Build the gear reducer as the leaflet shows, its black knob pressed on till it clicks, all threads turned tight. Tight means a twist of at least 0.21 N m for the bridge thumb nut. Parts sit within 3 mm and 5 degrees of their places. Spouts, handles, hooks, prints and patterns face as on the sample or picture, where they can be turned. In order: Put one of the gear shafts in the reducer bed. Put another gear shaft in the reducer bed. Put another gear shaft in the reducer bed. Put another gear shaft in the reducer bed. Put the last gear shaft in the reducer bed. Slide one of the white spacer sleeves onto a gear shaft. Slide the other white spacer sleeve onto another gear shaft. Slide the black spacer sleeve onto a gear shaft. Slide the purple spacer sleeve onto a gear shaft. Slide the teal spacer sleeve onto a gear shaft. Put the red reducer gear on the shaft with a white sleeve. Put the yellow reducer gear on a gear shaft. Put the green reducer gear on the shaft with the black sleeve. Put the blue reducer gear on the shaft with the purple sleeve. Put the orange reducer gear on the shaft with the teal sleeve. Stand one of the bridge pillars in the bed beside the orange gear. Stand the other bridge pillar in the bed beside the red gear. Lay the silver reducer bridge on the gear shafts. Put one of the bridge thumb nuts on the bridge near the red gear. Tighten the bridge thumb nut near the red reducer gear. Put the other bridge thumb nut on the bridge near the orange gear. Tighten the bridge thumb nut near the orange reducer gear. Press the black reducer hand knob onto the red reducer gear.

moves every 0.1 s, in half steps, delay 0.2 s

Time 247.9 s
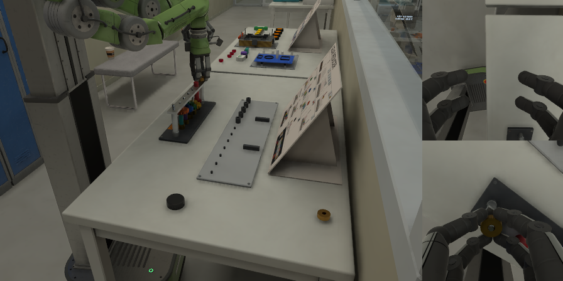C530 R485609565500600500534500406006t518486647i518509648m482507647r482492648e435555506 L481597647500600500595500469059t518538638i518463638m482462638r482538638e433550588

R498498499500562500500t500511495i500484492m500487493r500514492
R496496498500584500500r500513493
R496496498501596498500t499505498i500491496m500492496r500509496
R498496499501600498500t499505498i500490495m500491496r500510495
R498496499500602500500t499507497i500488494m500490495r500512494
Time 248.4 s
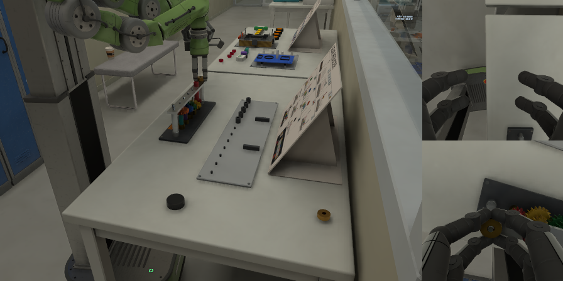C530 R485609564500600500482500402000t519492645i518505646m482506645r482494646e435557506 L481597647500600500595500469059t518538638i518463638m482462638r482538638e433550588

R499496497500602500500i500487494m500488495r500513494
R499496497501602498500
R501496498501602498500t500508497
R502496496500602500500m500488494
R500496496500602500500
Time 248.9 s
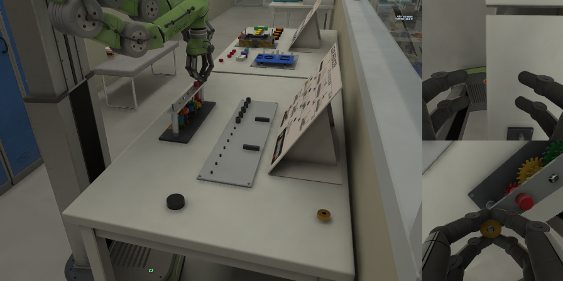C530 R484609565500600500413500450000t519491645i518504646m482506645r482494646e435560506 L481597647500600500595500469059t518538638i518463638m482462638r482538638e433550588

R500496496500602500500t499508497i500486494m500487494r500514494
R501496494500602500500
R501498494500602500500i500486493r500514493
R499498493500602500500t499508496i500485492m500486493r500515493
R499498493500602500500i500484492
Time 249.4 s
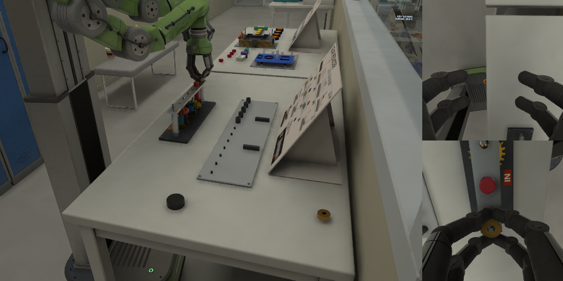C530 R485609565500600500410500543000t519493646i518505647m482506646r482495646e436563507 L481597647500600500595500469059t518538638i518463638m482462638r482538638e433550588

R497498492498602499500
R497498492498602499500m500485493
R497498492500602500500
R497498492500602500500
R496498494500602500500
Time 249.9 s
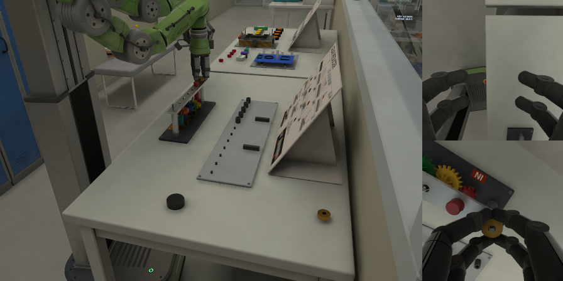C530 R485609565500600500493500600000t519493645i518505647m482507646r482496646e436566507 L481597647500600500595500469059t518538638i518463638m482462638r482538638e433550588

R496498494500602500500
R496498494500600500500
R494498493500590500500
R494498493500574500500
R496498494500548500500t499506497i500486493m500487494r500511494
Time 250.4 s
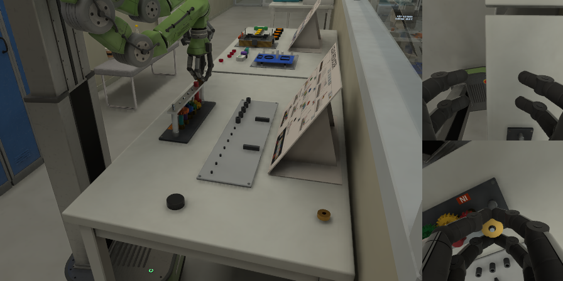C530 R485609565500600500572500570000t519493645i518505647m482507646r482496646e437567508 L481597647500600500595500469059t518538638i518463638m482462638r482538638e433550588

Rt499501499i500496497m500495497r500502497
R494496495500488500500t499494501i500506500m500505500r500492500
R494494495500462500500t499492501i500510500m500509501r500489501
R495492496500438500500t499491501i500509500m500508501r500489501
R499496497498416499500t500495500i500507499m500506500
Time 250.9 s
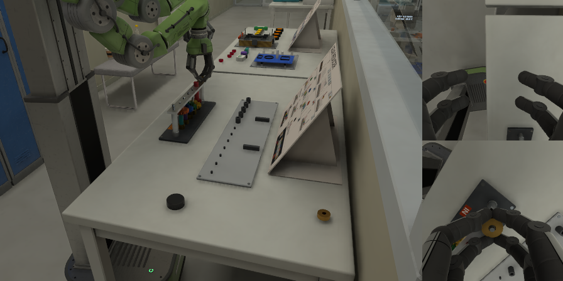C530 R485609565500600500589500546004t519490646i518510647m482509646r482492646e436568507 L481597647500600500595500469059t518538638i518463638m482462638r482538638e433550588

R501498498498402499500t500499500m500502500r500498500
R498500499500398500500i500500499
R496500498500400500500i500498500
R496498498500400500500
R497498497500398500500
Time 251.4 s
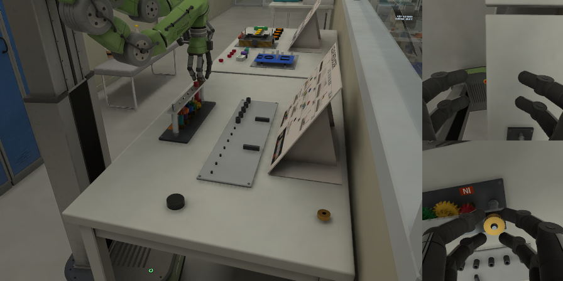C530 R485609565500600500525500597017t518484646i518517646m482516647r482484647e436566507 L481597647500600500595500469059t518538638i518463638m482462638r482538638e433550588

R499498497500398500500
R498500499500400500500
R498500499498400499500
R498498499500398500500
R496498498500398500500
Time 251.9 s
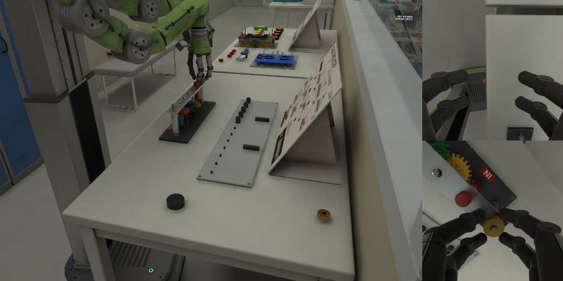C530 R485609564500600500442500582015t518484646i518516646m482516647r482484647e436564507 L481597646500600500595500469059t518538638i518463638m482462638r482538638e433550588

R497498497501400498500
R497498497501400498500
R496500498500398500500
R498498499500398500500
R499498497500400500500
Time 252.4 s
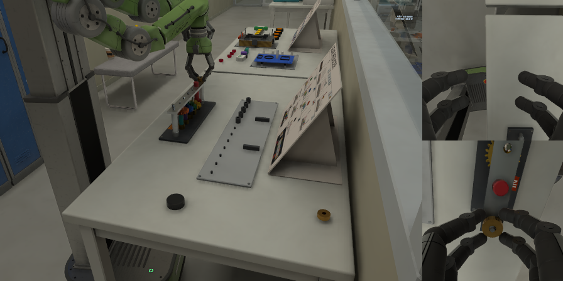C530 R485608564500600500400500500015t518484646i518516646m482516647r482484647e436562506 L481597647500600500595500469059t518538638i518463638m482462638r482538638e433550588

R498498499500400500500
R498500499500400500500
R497502497501400498500
R497502497501398498500
R496502498500398500500
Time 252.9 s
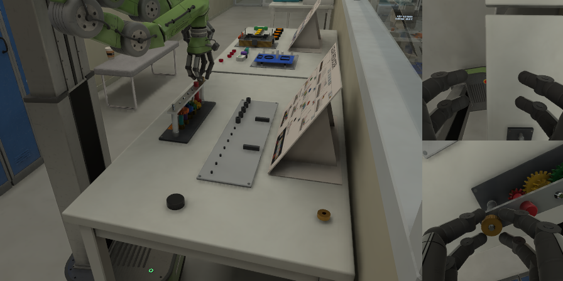C530 R485609565500600500443500418015t518484646i518516646m482516647r482484647e436559506 L481597647500600500595500469059t518538638i518463638m482462638r482538638e433550588

R498502499500410500500t500505500i500496500m500495500r500505500
R498500499500428500500
R498498499500452500500t501500500i500496500m500495500r500505500e498484499 Le502502501
R497498497500480500500t500498500i500496500m500494500r500505500
Ri500496500m500495500r500505500
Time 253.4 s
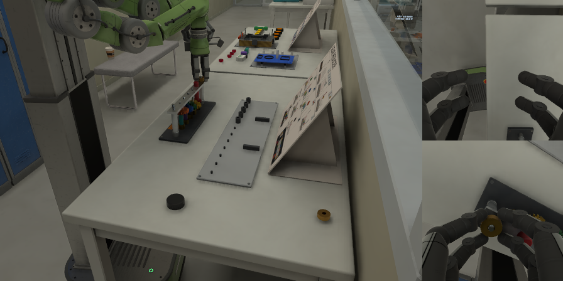C530 R485609565500600500526500403010t518487647i518513646m482513647r482487647e435556506 L481597647500600500595500469059t518538638i518463638m482462638r482538638e433550588

Ri500496500m500494500r500505500
Ri500495500r500505500
R498500499500512500500i500495500
R498500499500536500500t500502499i500497499m500497498r500504498
R496500498501562498500t500507498i500492496m500490496r500510495
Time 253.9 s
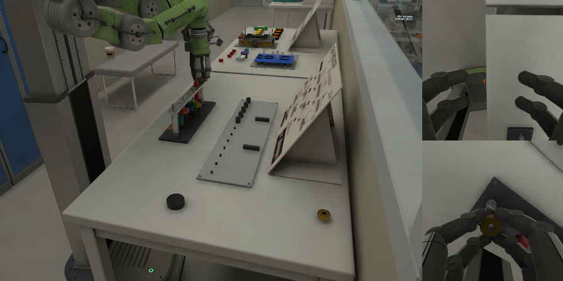C530 R485609564500600500534500406008t518485647i518509647m482506647r482492648e435555506 L481597646500600500595500469059t518538638i518463638m482462638r482538638e433550588

R498500499501584498500i500492496m500489495r500510495
R498498499500596500500t500507498i500491496m500488495r500511495
R498496499500600500500t500507497i500490495m500487494r500513494
R498498499500602500500t500507497i500489495m500485493r500514493
R498498499500602500500t500507497i500488494m500484492r500516493
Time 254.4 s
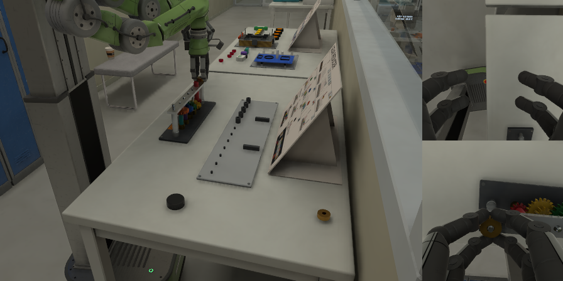C530 R485609564500600500464500407000t519490646i518505646m482505647r482494647e435558506 L481597647500600500595500469059t518538638i518463638m482462638r482538638e433550588

R501496498501602498500t500507497i500488494m500483492r500517492
R501496498501602498500
R502498496500602500500
R502498496500602500500
R500498496500602500500i500488494
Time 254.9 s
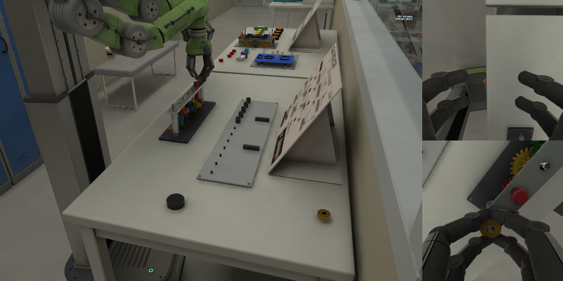C530 R484610565500600500405500468000t519491645i518504645m482505647r482494647e435560506 L481597647500600500595500469059t518538638i518463638m482462638r482538638e433550588

R501496494500602500500
R501498494498602499500
R499498493498602499500
R499496493500602500500t499505498
R497496492500602500500t499505498
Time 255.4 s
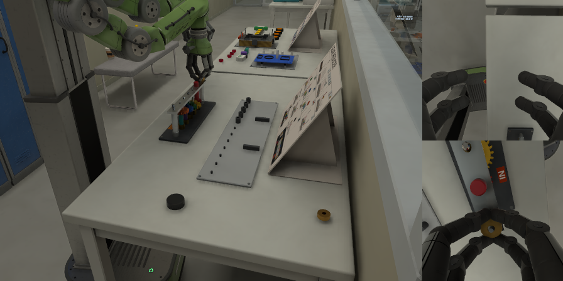C530 R485610565500600500426500567000t519494644i518503645m482503646r482498646e436563507 L481597647500600500595500469059t518538638i518463638m482462638r482538638e433550588

R497496492500602500500i500489495
R496496494500602500500
R496496494500600500500
R496496494500602500500i500488494
R496496494500602500500
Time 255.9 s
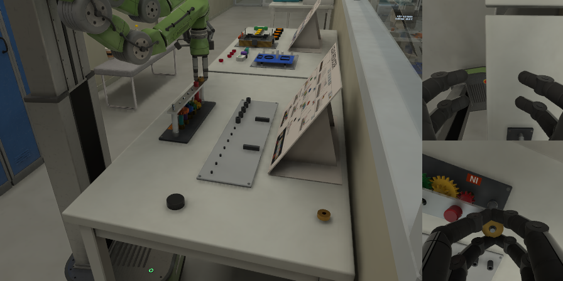C530 R485610565500600500512500599000t519494644i518503645m482505647r482499645e436566507 L481597647500600500595500469059t518538638i518463638m482462638r482538638e433550588

R496498494500602500500
R496498494500592500500
R496498494500574500500
R496498494500548500500t500505498i500493496m500483492r500507496
Rt500498500i500505500m500495496r500495500
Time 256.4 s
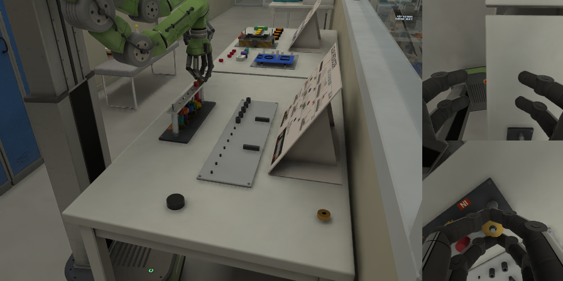C530 R485609565500600500582500557000t519492645i518501644m482508648r482501644e436567507 L481597647500600500595500469059t518538638i518463638m482462638r482538638e433550588

R496494494500490500500t500489501i500518502m500508498r500482502
R496490494500464500500t500487501i500522503m500514499r500476503
R498486495500440500500i500524503m500514500r500473503
R498490495500420500500i500519501r500481501
R498498499500406500500i500506500m500503500r500494500
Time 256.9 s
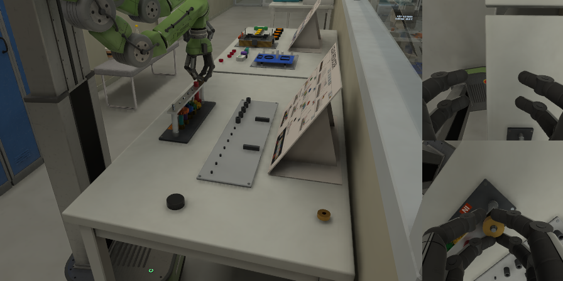C530 R485608565501600500583499555019t519480646i518515646m482517647r482485646e436567507 L481597647500600500595500469059t518538638i518463638m482462638r482538638e433550588

R500500500500402500500i500499500r500501500
R498500499500402500500
R498498499498402499500i500497500
R496498498498402499500
R496498498500402500500
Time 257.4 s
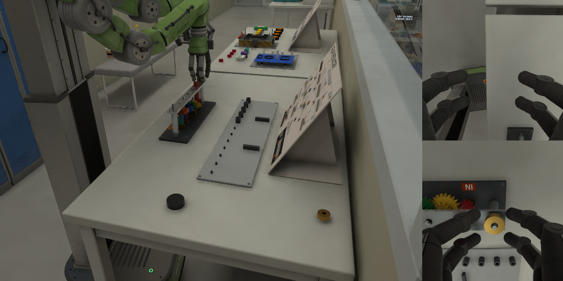C530 R485608565500600500509500600030t519478647i518524647m482523647r482476646e436565507 L481597647500600500595500469059t518538638i518463638m482462638r482538638e433550588

R498498499500402500500
R502500501500402500500
R502500505500402500500
R500498509500402500500
R497498512500402500500
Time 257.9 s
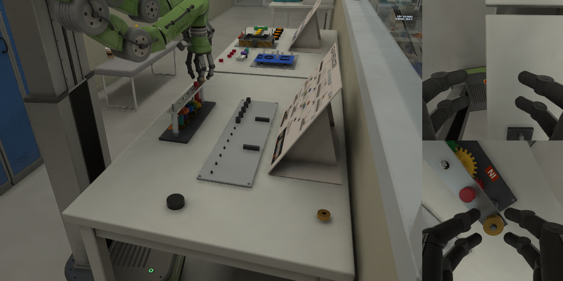C530 R485608565500600500425500567029t519478647i518523647m482523647r482477646e437562508 L481597646500600500595500469059t518538638i518463638m482462638r482538638e433550588

R492498514500402500500
R489500510501412498500
R489502506501432498500
R490504502500456500500
R496504500500480500500
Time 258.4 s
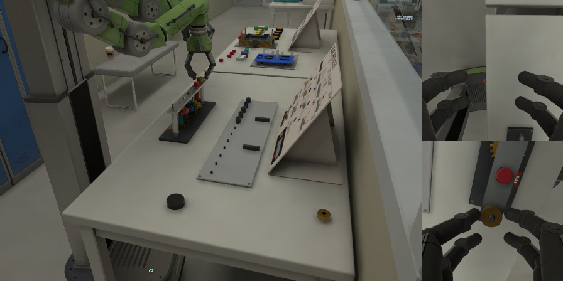C530 R484608568500600500400500492029t519478647i518523647m482523647r482477646e437560509 L481597647500600500595500469059t518538638i518463638m482462638r482538638e433550588

R498504499
hold
hold
hold
R498498499t500503500i500497500m500497500r500502500
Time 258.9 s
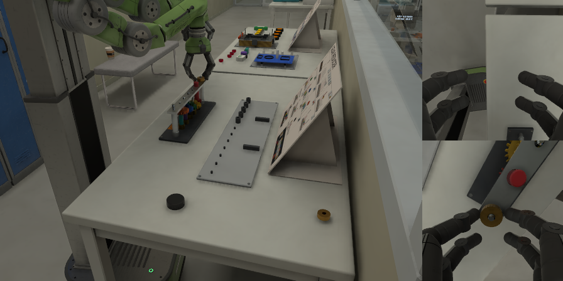C530 R484609569500600500404500472029t519477647i518523647m482523647r482477646e436560509 L481597647500600500595500469059t518538638i518463638m482462638r482538638e433550588

R497498501502502501500t500505500i500495500m500494500r500508500
R498498499502504501500t500505500i500495500r500510500
R498498499500504500500t500499500i500495500m500494500r500505500
R498500499i500500499m500494500r500505500
R498500499500506500500t500499499i500500499m500494499r500505500
R501498498500518500500m500494499
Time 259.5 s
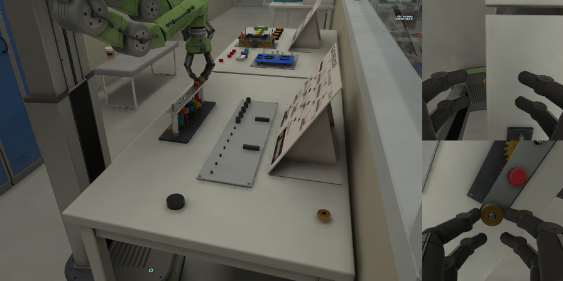C530 R484609569500600500403500474025t519479647i518520647m482516647r482485646e436560509 L481597647500600500595500469059t518538638i518463638m482462638r482538638e433550588

R503498499500532500500m500495500r500505500
R507498499501550498500m500496500r500505500
R508498497501562498500m500496500r500505500
R508498497500566500500m500495500r500505500
R508500497500566500500t500508497i500488496m500488494r500512494
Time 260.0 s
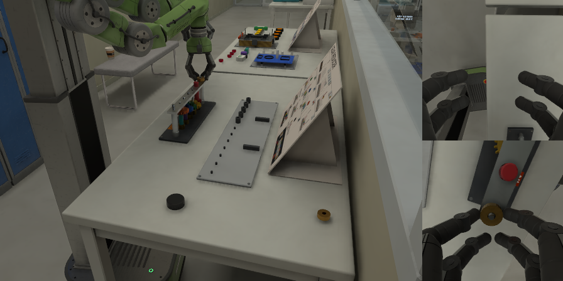C530 R485609569500600500400500498027t519478646i518521646m482509647r482491647e437560510 L481597647500600500595500469059t518538638i518463638m482462638r482538638e433550588

R506498496500556500500t500527488i500463481m500466477r500534476
R504498495500540500500t500540476i500447460m500452454r500548453
R502498496500522500500t500542471i500445452m500450447r500550446
Rt500539474i500447456m500452452r500548451
Ri500446456m500452452
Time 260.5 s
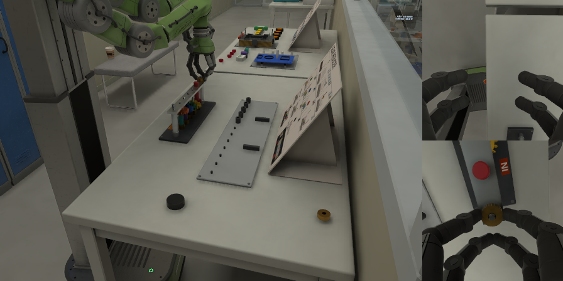C530 R487609569500600500414500551020t518482645i518518645m482505645r482496645e439561510 L481597647500600500595500469059t518538638i518463638m482462638r482538638e433550588

Rt500540473i500445453m500451449r500549448
hold
hold
R498496499
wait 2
R501496498501514498500
R502496496501528498500
R502496495500542500500
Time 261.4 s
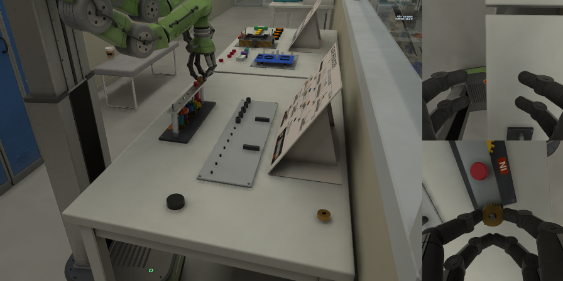C530 R487610569500600500415500553019t518483645i518518645m482504645r482496645e439561510 L481597647500600500595500469059t518538638i518463638m482462638r482538638e433550588

R504496495500552500500
R503496493500558500500
R502496492500556500500
R502496492500548500500
R501496494500536500500
